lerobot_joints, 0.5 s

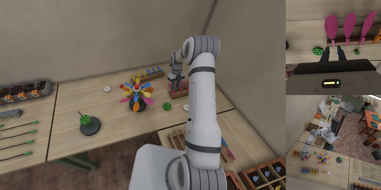R joints -7 55 81 -7 60 -18, 630 47 90, -26 -14 -95, 49 -87 0, 26. Torso joints 598. Base. Head 11 53. Camera -4 165 801, 59 12 -80, 20 -98 0
{"j1.pos": -7.2, "j2.pos": 55.3, "j3.pos": 81.0, "j4.pos": -7.3, "j5.pos": 60.1, "j6.pos": -17.9, "grip.pos": 23, "t1.pos": 598.1, "forward.pos": 0.0, "left.pos": 0.0, "turn_left.pos": 0.0, "pan.pos": 11.4, "tilt.pos": 53.3}

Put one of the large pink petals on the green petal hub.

{"j1.pos": -7.2, "j2.pos": 58.8, "j3.pos": 80.6, "j4.pos": -7.4, "j5.pos": 56.6, "j6.pos": -16.9, "grip.pos": 23, "t1.pos": 598.2, "forward.pos": 0.2, "left.pos": 0.0, "turn_left.pos": 0.0, "pan.pos": 11.4, "tilt.pos": 53.3}
